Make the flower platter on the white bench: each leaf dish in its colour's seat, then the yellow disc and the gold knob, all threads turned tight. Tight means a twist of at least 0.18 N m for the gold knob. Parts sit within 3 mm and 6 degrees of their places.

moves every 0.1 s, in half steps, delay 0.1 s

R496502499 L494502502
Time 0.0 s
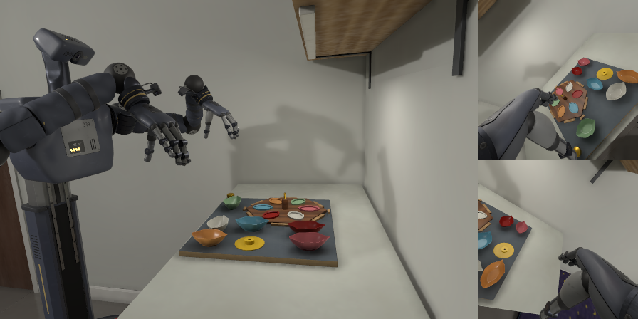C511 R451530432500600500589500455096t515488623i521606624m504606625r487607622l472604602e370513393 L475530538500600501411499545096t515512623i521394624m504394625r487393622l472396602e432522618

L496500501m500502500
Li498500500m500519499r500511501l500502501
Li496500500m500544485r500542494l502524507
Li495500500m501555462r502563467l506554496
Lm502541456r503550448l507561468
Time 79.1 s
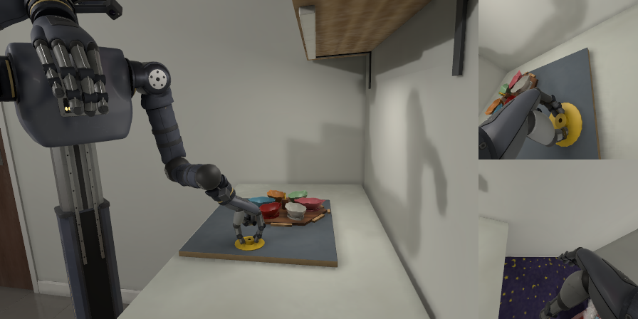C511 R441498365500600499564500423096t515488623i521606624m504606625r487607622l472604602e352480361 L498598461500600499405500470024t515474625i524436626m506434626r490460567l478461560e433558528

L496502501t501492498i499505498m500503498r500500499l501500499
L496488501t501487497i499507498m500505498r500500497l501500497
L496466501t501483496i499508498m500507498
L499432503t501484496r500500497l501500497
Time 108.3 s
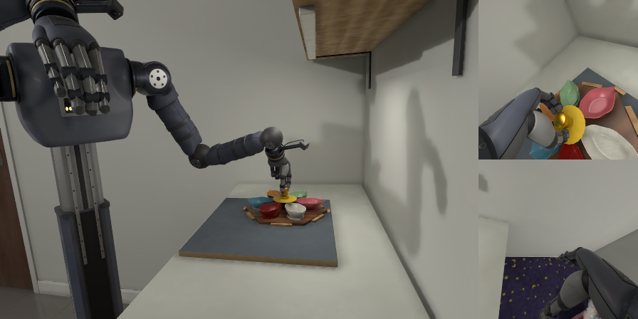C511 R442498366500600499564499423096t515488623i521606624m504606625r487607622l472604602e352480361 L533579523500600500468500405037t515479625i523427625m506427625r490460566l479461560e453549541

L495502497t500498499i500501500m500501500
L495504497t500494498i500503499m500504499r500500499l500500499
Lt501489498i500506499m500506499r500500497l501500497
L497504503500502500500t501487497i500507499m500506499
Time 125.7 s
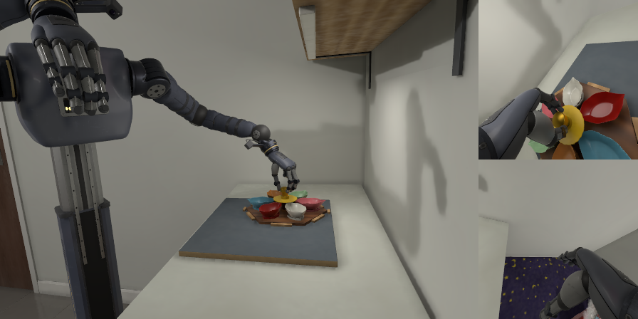C511 R441498366500600499564499423096t515488623i521606624m504606625r487607622l472604602e352480361 L532580523499600501427499568026t515472624i524432625m507429624r491459558l479460552e449510585

L499502498499582498500e561528455
L499502496499584498500r500499499l500499499
L498502494498578501500
L496502495498566501500
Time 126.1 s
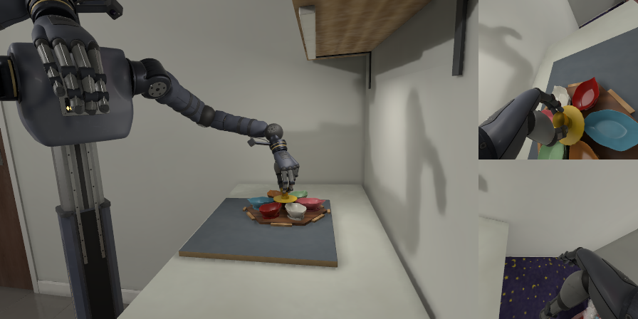C511 R441498366500600499564499423096t515488623i521606624m504606625r487607622l472604602e352480361 L532580523500600500476500597026t516472624i524432625m507429624r490458557l478459551e456513580

L496500495500546500500
L494500494500528500500
L494500494500514500500
hold
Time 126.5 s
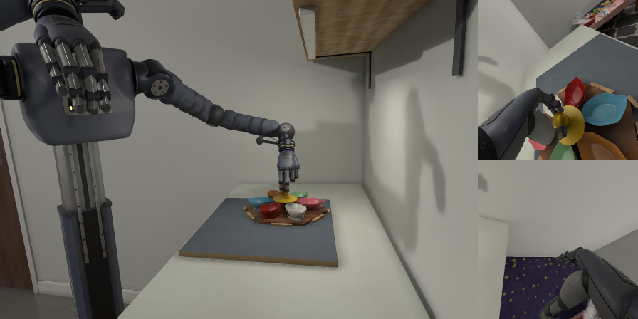C511 R442498366500600499564499423096t515488623i521606624m504606625r487607622l472604602e350481361 L533580524500600500512500599026t516471624i524431625m507429624r490458556l478458551e465512575

hold
L493502492
L493504492t500478493i499511497m499507498r500499500l500500501
L493506492500510500500t500472490i498514496m499509497
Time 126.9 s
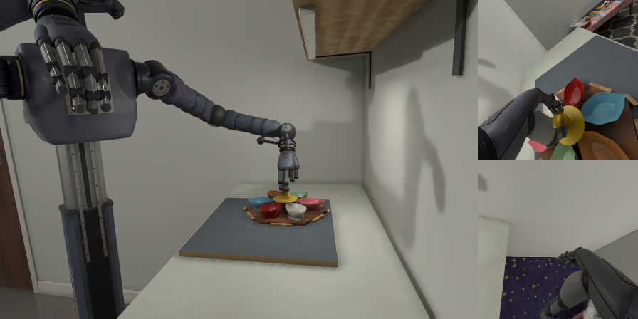C511 R441497367500600499564499423096t515488623i521606624m504606625r487607622l472604602e349481361 L533580524500600499514501599026t516471624i524431625m507429624r490458556l478458551e466512575

L491508492500522500500
L491508492502534499500m500509497l501500500
L491510492502544499500
L491510492500548500500
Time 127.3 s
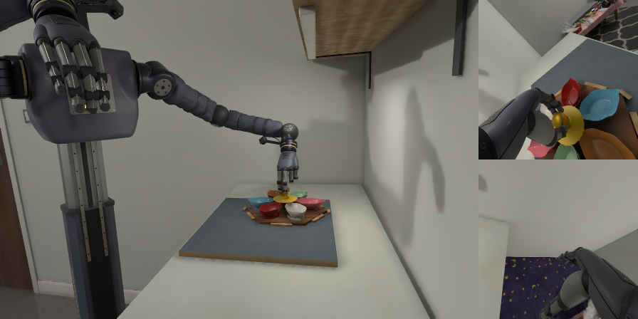C511 R441497367500600499564499423096t515488623i521606624m504606625r487607622l472604602e347482360 L533580524500600499528501596025t515471624i524432625m506430624r490457556l478458551e469511573

L491510492500548500500t503473490i498515496m500509497
L490510495503548501500
L490510495502548499500
L490508495500540500500
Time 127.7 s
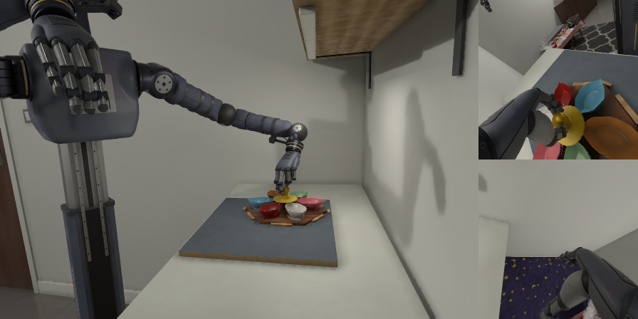C511 R441498366500600499564499423096t515488623i521606624m504606625r487607622l472604602e346482360 L533581524500600500558500581025t516472624i524433625m506431624r490457556l478458551e476510566

L488508495498530501500
L488510495498518501500
hold
hold
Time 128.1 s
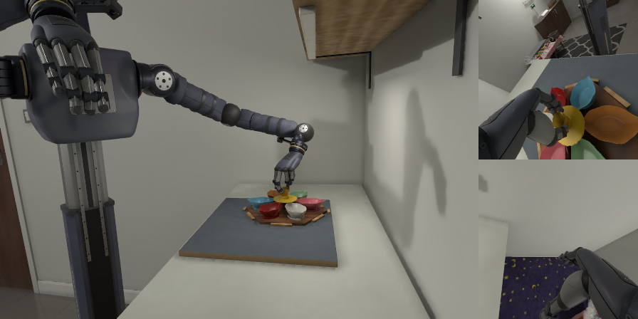C511 R441498366500600499564499423096t515488623i521606624m504606625r487607622l472604602e347482360 L533581524500600500574500567025t517472624i524433625m506431623r490457556l478458551e480510562

hold
L487510494500510500500
L487508494500518500500
L487508494500522500500
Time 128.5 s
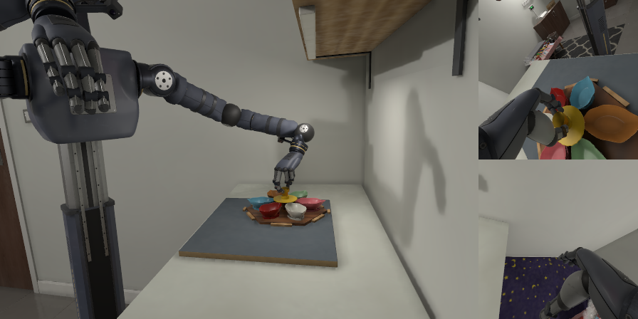C511 R441498366500600499564499423096t515488623i521606624m504606625r487607622l472604602e347482360 L533581524500600500575500566025t517471624i524433625m506431623r490457556l478458551e481510561

L487510494500522500500
hold
hold
L487508494497504499500
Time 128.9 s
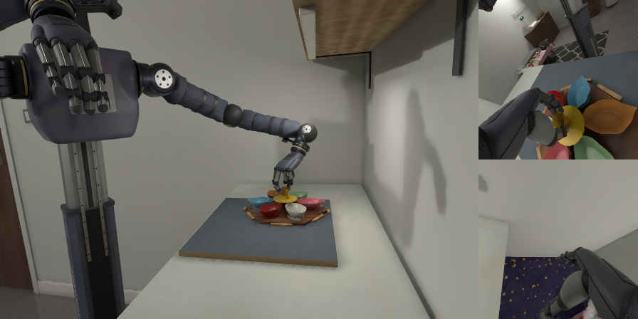C511 R441498366500600499564499423096t515488623i521606624m504606625r487607622l472604602e346482360 L533581524499600501583500555025t517471624i524433625m506431623r490457556l478458551e482511559

hold
hold
L488510495500508500500
L488510495500516500500
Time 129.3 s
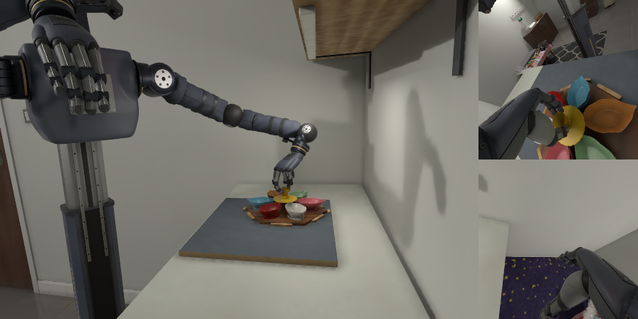C511 R441498366500600499564499423096t515488623i521606624m504606625r487607622l472604602e347482360 L533580524500600500584500554025t518472624i524433625m506431623r490457556l478458551e482511559

L487508494500522500500
L487508494500522500500
hold
L487508494497506499500
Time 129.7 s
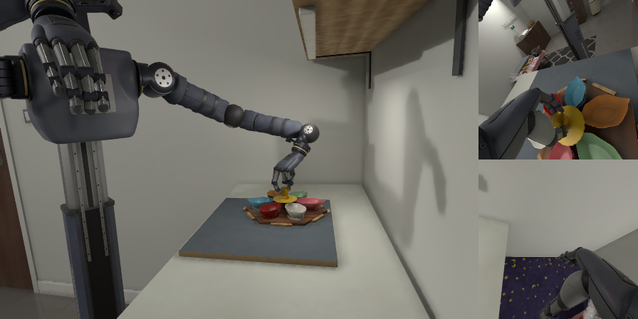C511 R441498366500600499564499423096t515488623i521606624m504606625r487607622l472604602e347482360 L533581524499600501590500543025t517471624i524433625m506431623r490457556l478458551e484511556

hold
Lt499472490
L488510495500502500500
L488510495500508500500
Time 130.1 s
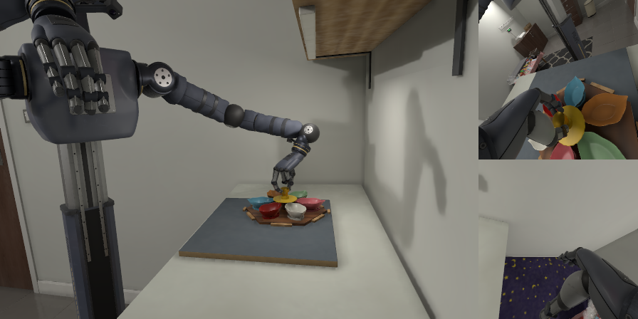C511 R441498366500600499564499423096t515488623i521606624m504606625r487607622l472604602e347482360 L533580524500600500591500541025t518472624i524433625m506431623r490457556l478458551e484511556

L488508495500516500500
L487508494500522500500
L487508494500522500500
hold
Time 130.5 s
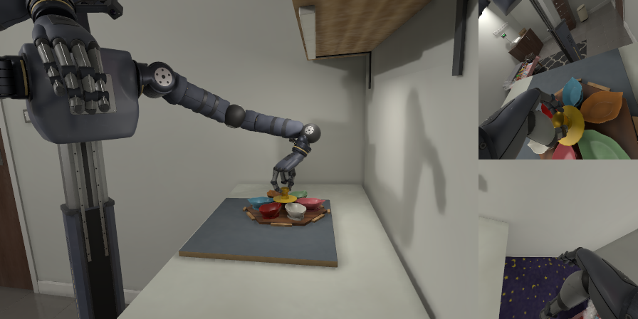C511 R441498366500600499564499423096t515488623i521606624m504606625r487607622l472604602e347482360 L533581524500600500595500533025t516471624i524433625m506430624r490457556l478458551e485511555

hold
L487508494498502501500
hold
hold
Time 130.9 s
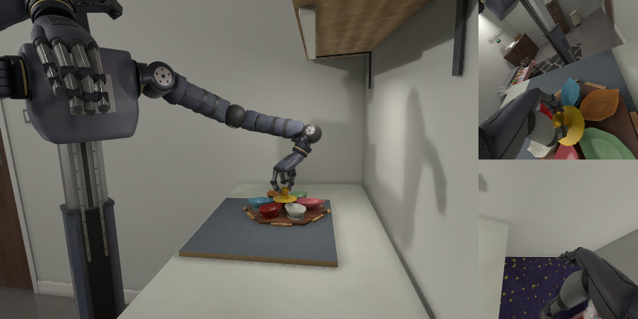C511 R441498366500600499564499423096t515488623i521606624m504606625r487607622l472604602e347482360 L533580524500600501596500527025t516471624i524433625m506431624r490457556l478458551e485512554

L487506494500498500500t500479493i499511497m500507498
L487504494500494500500t500493498i499504499m500502499
L487504494497492499500t500501500i500499500m500499500
L488502495497490499500t500502500i499498500m500498500
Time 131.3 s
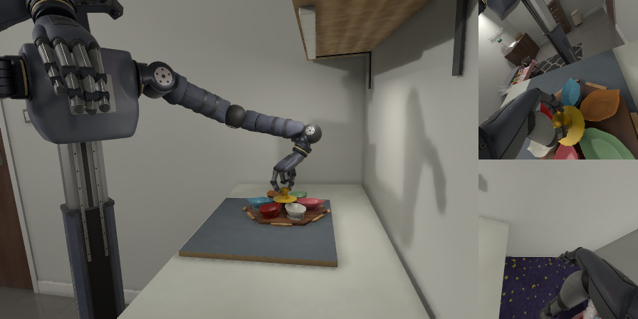C511 R441498366500600499564499423096t515488623i521606624m504606625r487607622l472604602e347482360 L533580524500600501596500528025t516472624i524433625m506430624r490457556l478458551e485512554

L488498495500490500500t500502500i500496500m500496500
L491494497500492500500t500502500i500495500m500495500
Lt499511500i500490500m500490501r500501502l500502502
Lt498512500m500493501r500502506l500501503
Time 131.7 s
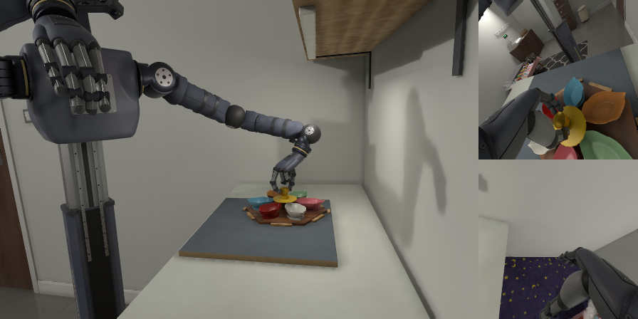C511 R441498366500600499564499423096t515488623i521606624m504606625r487607622l472604602e347482360 L533581523499600500594501535034t517477624i524429625m506426624r490457556l478458551e484512555

Lt498509500m500497501r500501505l501502505
Lt499502500r500501503l500501503
L492498502501496497500t499498500i500501500m500502501r500501505l500501505
L493498504501488497500t500492500i500503500m500501500r500501504l500501503
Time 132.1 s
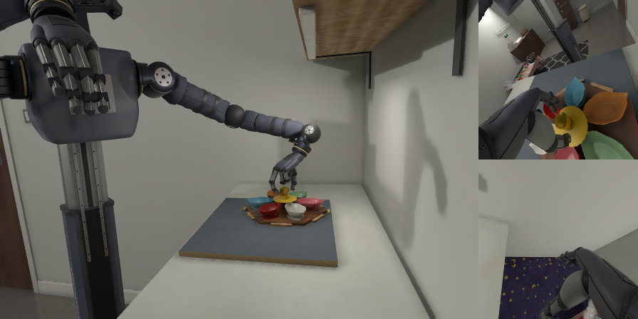C511 R441498365500600499564500423096t515488623i521606624m504606625r487607622l472604602e347482360 L533580522499600500594501535051t515487624i524421625m506420625r490459562l479460556e484512555

L492500509499474498500t500498500i500501500m500501500l501500503
L493500511499452498500
L491500511499430498500
L493500511497416499500
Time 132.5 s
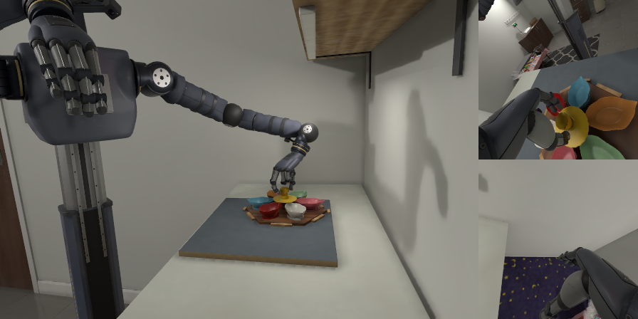C511 R441498364500600500564500423096t515488623i521606624m504606625r487607622l472604602e348482360 L533580522500600500585500553046t515483624i524422625m506422625r490460566l479461559e482511559

L494502513497410499500e462502544
L494504513498404501500
L493504511498396501500
L495502510497394499500e434514542
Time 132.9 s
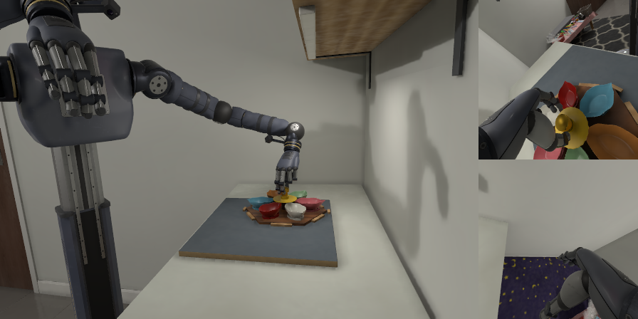C511 R441499364500600500564500423096t515488623i521606624m504606625r487607622l472604602e351481361 L533580522500600501535499594047t515484624i524422625m506422625r490460566l479461560e471510572

L498500507497398497500e444504535
L497500503497404499500
L495502497497410499500e466510511
L496500493497416499500e461546491
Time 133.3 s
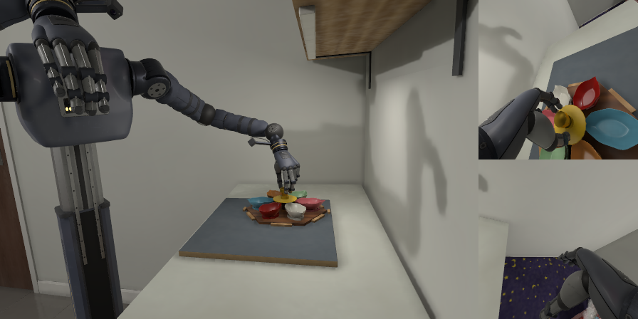C511 R441498366500600499564499423096t515488623i521606624m504606625r487607622l472604602e352480361 L533580524500600501461500592047t515484624i524422625m506422625r490460566l479461560e454511582

L495498491499418498500e458582467
L495496491500414500500e466592452
L495496491500410500500e478590438
L494496489502402499500e491592419
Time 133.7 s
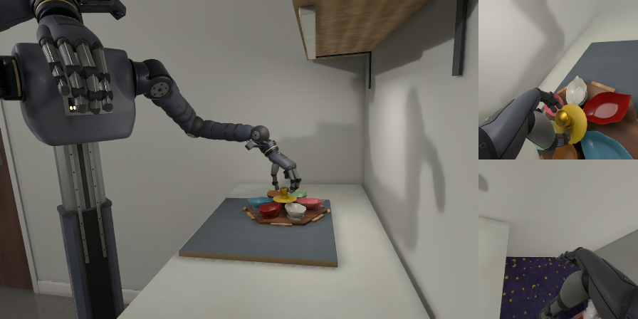C511 R442497367499600499564499423096t515488623i521606624m504606625r487607622l472604602e351481361 L533580524501600499415501552047t515484624i524422625m506422625r490460566l479461560e441525579

L494496487502394499500
L494498487502388499500
L494498487503388501500
L494498487503400503500
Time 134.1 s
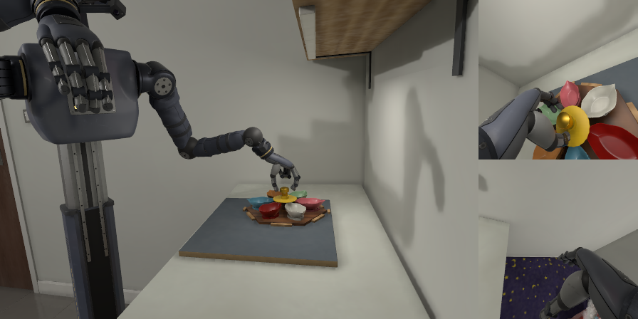C511 R442497367499600499564499423096t515488623i521606624m504606625r487607622l472604602e348482360 L534580525502600499402501479047t515484624i524422625m506422625r490460566l479461560e436545560

L492498488503414503500e558526412
L493500492503438501500
L495500497503462501500
L497502503501482502500
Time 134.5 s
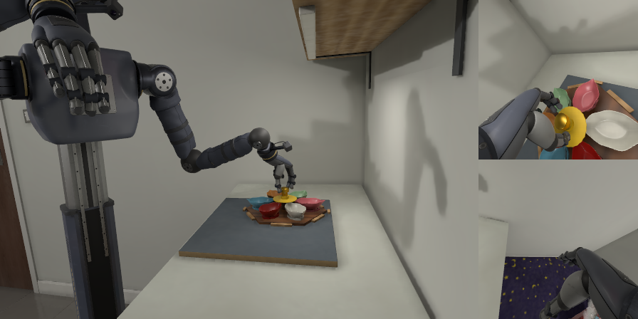C511 R441498365500600499564500423096t515488623i521606624m504606625r487607622l472604602e347482360 L533579523502600500433501426047t515484624i524422625m506422625r490460566l479460560e443553540

hold
hold
L502506518499500503500
hold
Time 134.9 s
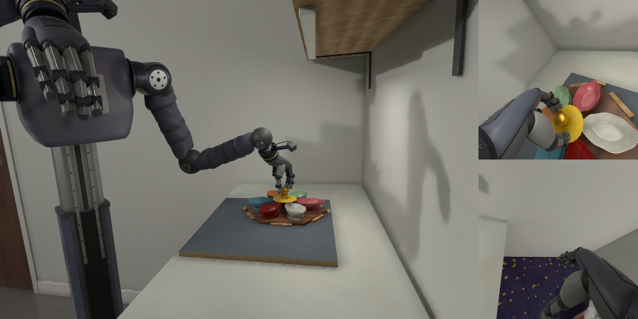C511 R440499362500600500564500423096t515488623i521606624m504606625r487607622l472604602e350481361 L532579521502600501439502421047t515484624i524422625m506421625r490460566l479460560e444553539

Lm500501500
hold
L494502502
L493502498
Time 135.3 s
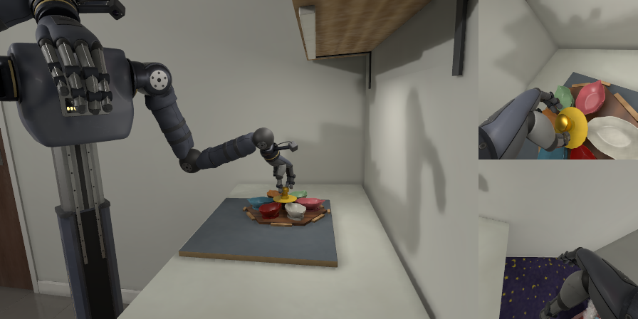C511 R442497367500600498564499423096t515488623i521606624m504606625r487607622l472604602e352480361 L533580525500600500440500420047t515484624i524422625m506422625r490460566l479460560e444553540

L494502500500500500500
L496502501
hold
hold
